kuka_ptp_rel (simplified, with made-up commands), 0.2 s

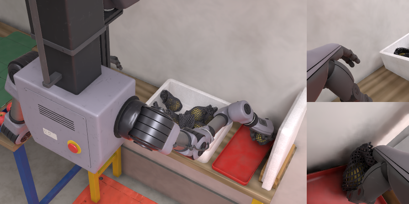R joints 36 4 42 -38 -55 70, 654 -410 26, 9 -9 -99, 56 -82 12, 55, tips 15 15 124, 24 86 125, 5 84 125, -12 41 61, -27 39 55. L joints -7 20 130 35 -58 3, 479 240 193, 34 -33 -88, -88 21 -42, 82, tips 15 2 124, 25 -95 126, 5 -95 125, -11 -40 66, -27 -38 59. Torso joints 518. Base. Camera -654 -622 1376, 63 36 -69, 52 -85 3

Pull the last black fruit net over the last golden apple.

R: PTP_REL {A1 -0.27, A2 -0.01, A3 1.36, A4 0.45, A5 -0.87, A6 -0.78}
R: GRIP(51.9)
R: SET_thumb({thumb_x -0.2, thumb_y -7.3, thumb_z 1.1})
R: SET_index({index_x 0.1, index_y 3.3, index_z 1.1})
R: SET_middle({middle_x 0.0, middle_y 3.4, middle_z 0.3})
R: SET_ring({ring_x -0.1, ring_y -1.1, ring_z 2.0})
R: SET_little({little_x -0.3, little_y -0.4, little_z 1.8})
L: PTP_REL {A1 0.02, A2 -0.07, A3 -0.01, A4 -0.02, A5 -0.03, A6 -0.04}
L: GRIP(81.7)
